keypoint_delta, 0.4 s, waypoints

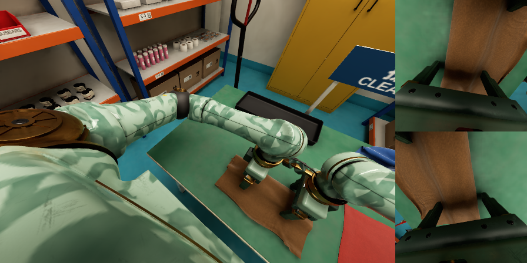R 284 447 77, 0 100 0, 63 0 77, 92. L 181 447 159, 0 100 -1, -63 -1 -78, 97. Base. Head 40 53. Camera 1266, 0 80 61, 100 0 0

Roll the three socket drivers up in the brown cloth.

R500502500 L500502500501499499501499499 B500500500
